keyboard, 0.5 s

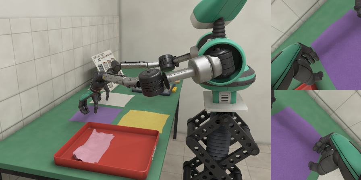R -193 511 1415, 12 99 -4, -99 13 10, 33, tips 15 23 124, 21 71 126, 4 71 125, -12 71 122, -28 73 109. L -232 512 1221, 13 99 -1, 94 -13 -33, 32, tips 15 -23 124, 21 -70 126, 4 -71 125, -13 -71 122, -27 -73 109. Base. Camera 585, 1 30 95, 100 -2 0

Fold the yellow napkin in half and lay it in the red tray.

R> a7 f25 w14 i1 j5 z37 thumb 0 -16 0 index 0 16 0 middle 0 16 0 ring 0 17 0 little 1 14 0 L> a11 f25 w16 i1 e1 j4 z38 thumb 0 16 0 index 0 -17 0 middle 0 -17 0 ring 0 -17 0 little 1 -13 0
